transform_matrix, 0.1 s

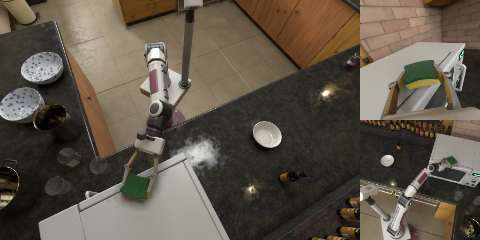R 716 403 1347, 93 24 -26, 25 -97 0, 82. Camera 714 559 2050, -38 -20 -90, -51 86 3
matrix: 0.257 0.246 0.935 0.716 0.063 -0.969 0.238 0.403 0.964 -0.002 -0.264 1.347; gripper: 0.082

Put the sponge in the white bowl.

matrix: 0.263 0.248 0.933 0.713 0.063 -0.969 0.239 0.406 0.963 -0.004 -0.270 1.345; gripper: 0.081
